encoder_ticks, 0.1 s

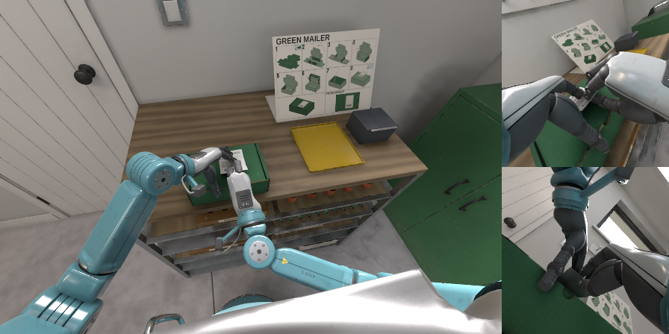R joints 10 15 -59 104 -90 -58 92, 457 -32 101, 90 2 -43, 42 3 90, 0, tips 15 40 123, 21 51 125, 3 51 125. L joints 27 13 -35 108 32 -66 16, 464 -8 76, -1 -37 -93, -84 50 -19, 96, tips 16 11 123, 21 -102 125, 6 -106 124. Torso joints 357. Base. Camera 124 -14 546, 60 -12 -79, -20 -98 0
2163,2216,1378,3228,1026,1390,3094,0,15,40,123,21,51,125,3,51,125,2355,2200,1651,3273,2417,1300,2235,96,16,11,123,21,-102,125,6,-106,124,357,0,0,2048

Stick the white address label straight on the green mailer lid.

2161,2215,1381,3235,1036,1393,3084,0,15,39,123,22,53,125,3,53,125,2358,2198,1649,3264,2420,1294,2235,96,16,10,123,21,-104,125,3,-104,125,357,0,0,2048
